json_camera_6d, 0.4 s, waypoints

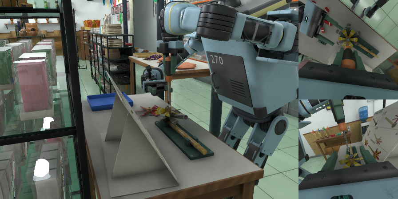R 59 -40 1112, 32 26 -91, -95 11 -31, 70. L 85 -121 1030, 1 96 27, 65 20 -73, 29. Base. Camera 432, -2 -96 -29
{"right": {"position": [0.059, -0.040, 1.112], "rotation": [-0.015, -0.959, -0.283, -0.946, 0.105, -0.306], "gripper": 0.070}, "left": {"position": [0.085, -0.121, 1.030], "rotation": [0.761, -0.184, 0.623, 0.649, 0.204, -0.733], "gripper": 0.029}, "base": [0.000, 0.000, 0.000]}

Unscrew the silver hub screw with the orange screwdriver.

{"right": {"position": [0.059, -0.040, 1.112], "rotation": [-0.014, -0.958, -0.285, -0.946, 0.105, -0.306], "gripper": 0.070}, "left": {"position": [0.085, -0.120, 1.027], "rotation": [0.979, 0.055, -0.197, -0.204, 0.270, -0.941], "gripper": 0.000}, "base": [0.000, 0.000, 0.000]}
